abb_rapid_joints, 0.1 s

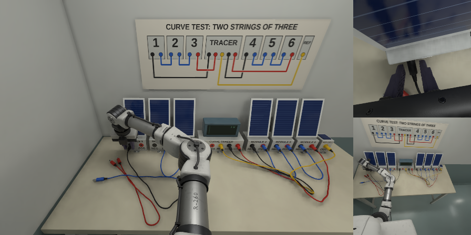R joints 14 91 -86 73 77 -86 60, 869 240 47, 26 1 -97, -1 -100 -1, 28. Torso joints 652. Base. Head 0 30. Camera 261 0 568, 87 0 -50, 0 -100 0
MoveAbsJ [13.9,90.8,-86.2,73.1,77.0,-85.9,59.7], vmax, fine, tool0;
g_MoveTo 27.6;
Set_torso [651.7];
Set_base [0.0,0.0,0.0];
Set_head [0.0,29.9];

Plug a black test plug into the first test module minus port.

MoveAbsJ [13.9,90.8,-86.1,73.1,77.2,-86.1,59.7], vmax, fine, tool0;
g_MoveTo 31.6;
Set_base [-0.1,0.0,0.0];
Set_head [0.1,30.0];
